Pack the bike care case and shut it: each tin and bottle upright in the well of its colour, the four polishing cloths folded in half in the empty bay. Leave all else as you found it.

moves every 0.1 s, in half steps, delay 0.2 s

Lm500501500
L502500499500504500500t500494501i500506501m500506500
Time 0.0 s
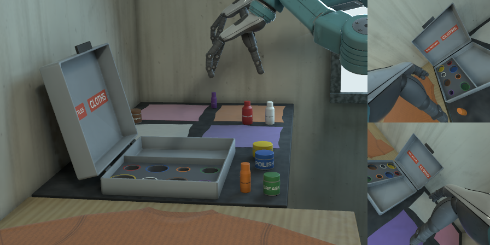C515 R538552697500600500400500497096t515488623i521606624m504606625e607532749 L530558597500600500600500502096t515512623i521394624m504394625e588537538

L506498498500508500500t500489501i500511501m500512500
L509496494500514500500t500489501i500512501m500512500
L512496493500520500500t500488500i500512500m500512500
L517496493500524500500t500495501i500503500m500501500
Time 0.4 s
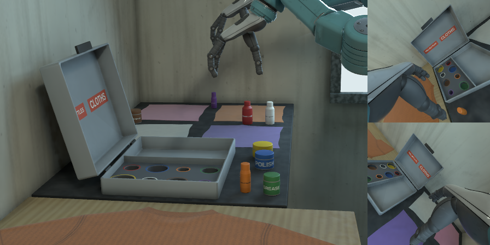C515 R538552697500600500400500497096t515488623i521606624m504606625e607532749 L531557596500600500600500496083t515502624i521405626m504404625e589537536

L519496493500530500500t500481500i500511500m500506500
L520494492500532500500t500497500i500503500
L520494490500532500500t500491500i500506500
L522494489500534500500t501477496i500516498m500511499
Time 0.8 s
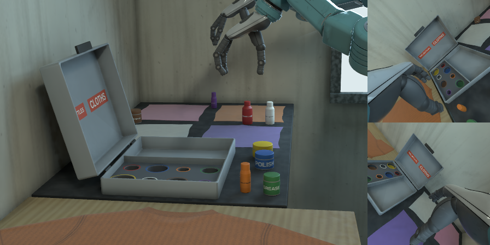C515 R538552697500600500400500497096t515488623i521606624m504606625e607532749 L535556595500600500597500476060t515488625i521415626m504411625e593537530

L522494489502534499500t500504500i500498500m500501500
L520494492502532499500m500498500
L520494492500532500500
L520494490499534498500
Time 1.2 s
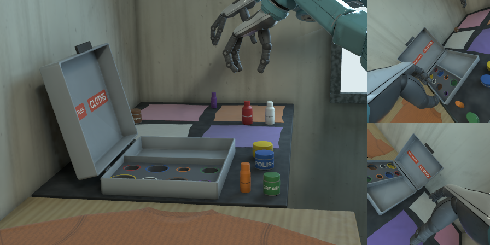C515 R538552697500600500400500497096t515488623i521606624m504606625e607532749 L540555593499600500588501453055t515486625i521417626m504415625e597537525

L520494490499534498500t500502499
L520494490500532500500
L520494492500532500500
L520494490500532500500
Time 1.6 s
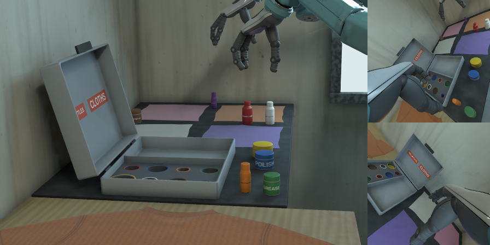C515 R538552697500600500400500497096t515488623i521606624m504606625e607532749 L544554591500600500574500432065t515493624i521413626m504413625e600536521

L520494490500532500500
L519496493499528498500
L515496494499524498500
L511496496500518500500
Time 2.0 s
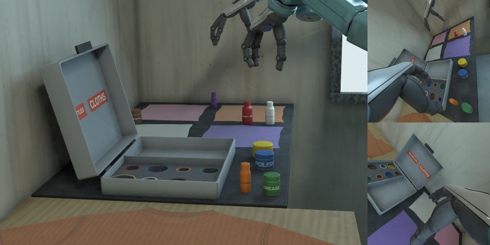C515 R538552697500600500400500497096t515488623i521606624m504606625e607532749 L548553589500600500556500417065t515493624i521413626m504413625e602536519

L507498497500512500500
L504500499
hold
L500500500
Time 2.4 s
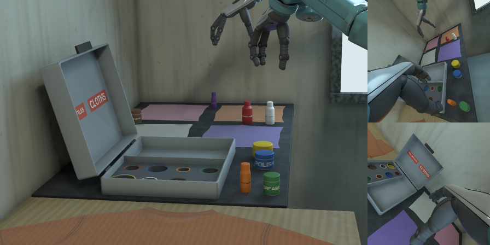C515 R538552697500600500400500497096t515488623i521606624m504606625e607532749 L550552588500600500548500412065t515493624i521413626m504413625e602535518

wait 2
R500504500 L500504500
R500512500e499508503 L500512500e499512498
R500524500e498516505 L500524500e497528499
R498536501e496528506 L497536499e494542500
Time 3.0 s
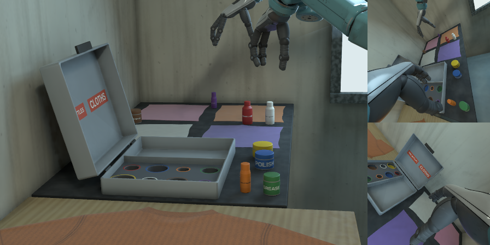C515 R538553697500600500400500497096t515488623i521606624m504606625e607532749 L550553588500600500548500412065t515493624i521413626m504413625e602536518

R498542501e495538504 L497544499e494550500
R500550500e498542505 L500552500501500497500e496556500
R500552500e498540505 L500552500e496554500
R498550501e496540506 L500550500e495550498
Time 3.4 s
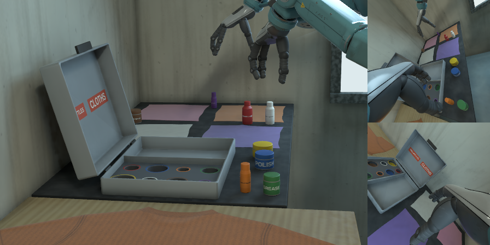C515 R538563697500600500400500497096t515488623i521606624m504606625e606540751 L550563588501600500548500412065t515493624i521413626m504413625e601547518

R500546500499500498500e493542505 L500544500e493548499
R500544500e493542503 L498542501e493548499
R500542500e495540504 L500542500e493546499
R500540500e493538505 L500542500e492544497
